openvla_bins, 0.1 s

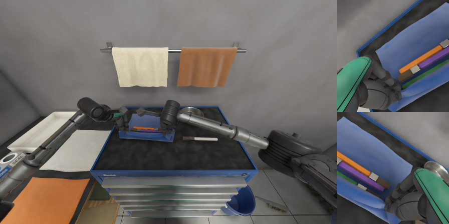R -19 97 557, -9 81 58, 8 -57 82, 0, tips 15 39 126, 20 51 126, 4 50 126, -13 47 121, -28 49 109. L -218 86 570, 8 82 56, -10 57 -82, 0, tips 15 -38 126, 21 -52 126, 4 -51 125, -12 -47 122, -27 -49 110. Base. Head 0 36. Camera 581, 0 -79 -61

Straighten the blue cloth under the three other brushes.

128 127 130 127 128 128 0 128 128 128 128 128 128 128 128 128 128 128 128 128 128 128 128 127 130 127 128 129 0 128 128 128 128 128 128 128 128 128 128 128 128 128 128 128 128 128 128 128 128
